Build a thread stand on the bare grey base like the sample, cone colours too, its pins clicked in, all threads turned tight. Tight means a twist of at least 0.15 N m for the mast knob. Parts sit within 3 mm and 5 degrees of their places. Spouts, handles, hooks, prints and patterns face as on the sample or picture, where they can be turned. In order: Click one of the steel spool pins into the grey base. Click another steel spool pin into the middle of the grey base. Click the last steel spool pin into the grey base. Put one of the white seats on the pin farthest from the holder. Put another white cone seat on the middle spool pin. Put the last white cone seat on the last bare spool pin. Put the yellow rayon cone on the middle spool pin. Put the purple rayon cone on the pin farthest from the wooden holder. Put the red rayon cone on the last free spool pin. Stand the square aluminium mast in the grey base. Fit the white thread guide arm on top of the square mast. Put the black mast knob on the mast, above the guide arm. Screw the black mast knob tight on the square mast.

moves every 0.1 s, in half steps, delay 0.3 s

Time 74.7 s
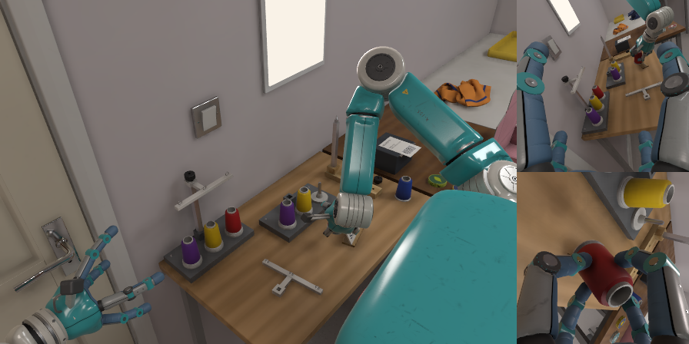C535 R543671449499573568568451554038t500476622i525500622m500527622r475500622e563580455 L443619362557512581579466449126t500573623i573500623m500427623r427500623e453663287

R492460595493474498500i491501497m501489497r508501497e641526541
R492460595494474500500i491501497m501489496r508501497e628528525
R494458593496474500500i491501497m502489496r508501497e608524511
R494474588495472498500i491501497m502489496r508501497
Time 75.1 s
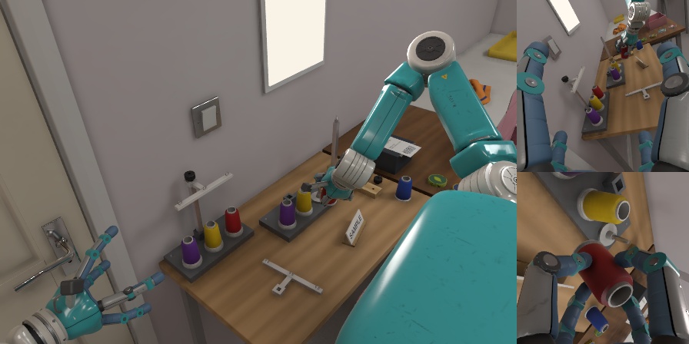C535 R541663469488577563556453568038t500476622i525500622m500527622r475500622e592578467 L443619362557512581579466449126t500573623i573500623m500427623r427500623e453663287

R494500578493470498500i491501497m502489496r508501497e559530507
R499524556493472498500i491501497m502489496r508501497e538536509
R500538528495478498500i491502497m502489496r508502497
R500532506497488499500i491502497m502489496r508502497
